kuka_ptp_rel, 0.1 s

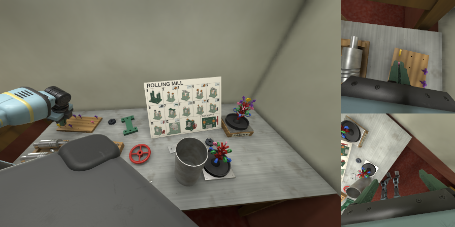R joints 138 37 -82 77 -76 115 -136, 535 -257 384, 0 0 -100, 0 -100 0, 110. L joints 125 110 -113 83 60 -81 102, 176 814 54, -25 39 -89, 84 54 0, 3. Torso joints 426. Base. Head 36 41. Camera 172 50 523, 61 44 -66, 59 -81 0

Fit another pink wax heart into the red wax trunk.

R: PTP_REL {A1 0.05, A2 0.00, A3 0.03, A4 0.00, A5 0.01, A6 0.04, A7 0.01}
L: PTP_REL {A1 0.81, A2 1.14, A3 3.61, A4 1.95, A5 -0.69, A6 -3.59, A7 -2.22}
L: GRIP(0.0)
